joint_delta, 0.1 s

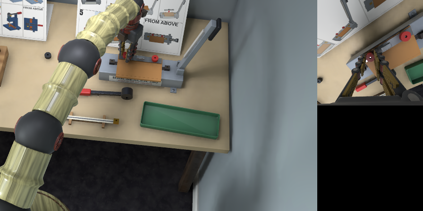R joints 39 61 13 46 0 60 -168, 656 -507 94, -1 1 -100, -79 -62 0, 23. Torso joints 286. Camera -391 -116 1665, 44 -24 -86, -30 -95 11

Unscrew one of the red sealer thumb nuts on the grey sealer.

R500496503504498493501510
